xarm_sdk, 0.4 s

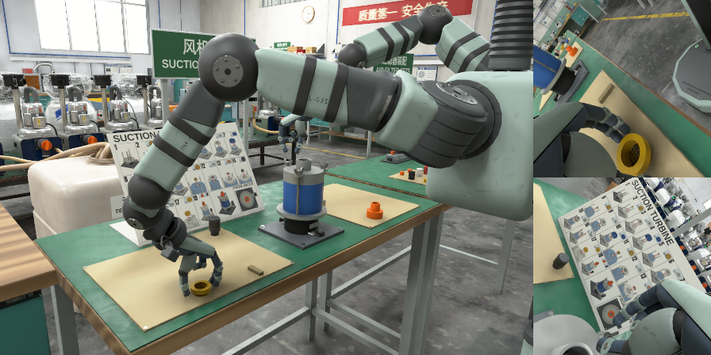R 533 18 223, 0 0 -100, 91 41 0, 9, tips 13 24 105, 12 55 105, 5 36 62, -8 34 56. L 415 392 16, 0 0 -100, 4 100 0, 49, tips 13 -9 104, 20 -70 105, 5 -70 105, -8 -34 55. Base. Camera -165 769 416, 70 -67 -26, -69 -73 1
right.set_servo_cartesian([533.4, 18.3, 223.4, -180.0, -0.3, 114.1])
right.set_gripper_position(100)
right.move_thumb(13.3, 23.8, 104.6)
right.move_index(12.4, 55.3, 105.3)
right.move_middle(5.3, 36.5, 62.5)
right.move_ring(-8.3, 33.5, 55.6)
left.set_servo_cartesian([415.4, 391.6, 15.9, -179.8, 0.2, 177.8])
left.set_gripper_position(512)
left.move_thumb(12.8, -8.8, 104.4)
left.move_index(20.0, -69.8, 105.4)
left.move_middle(5.1, -70.0, 105.3)
left.move_ring(-8.4, -34.2, 55.0)
base.move(0.0, 0.0, 0.0)

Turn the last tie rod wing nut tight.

right.set_servo_cartesian([518.2, 28.0, 225.1, -179.9, -0.2, 148.8])
right.set_gripper_position(93)
right.move_thumb(12.5, 24.2, 104.6)
right.move_index(12.1, 55.0, 105.2)
right.move_middle(5.3, 36.5, 62.6)
right.move_ring(-8.3, 33.4, 55.4)
left.set_servo_cartesian([414.4, 391.4, 16.4, -179.9, 0.2, 177.8])
left.move_thumb(12.8, -8.6, 104.4)
left.move_index(20.0, -69.6, 105.4)
left.move_middle(5.1, -69.4, 105.2)
left.move_ring(-8.4, -34.2, 55.1)
base.move(0.2, 0.1, 0.0)
